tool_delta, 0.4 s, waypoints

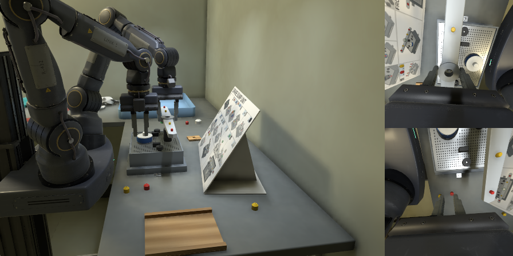R -159 280 840, 0 100 0, 98 0 17, 22. L -91 285 1031, 0 100 0, -99 0 -17, 51. Base. Camera 451, 0 30 95, 100 -1 0

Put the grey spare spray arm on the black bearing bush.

R500500500 L500501510500499499490 B500500500
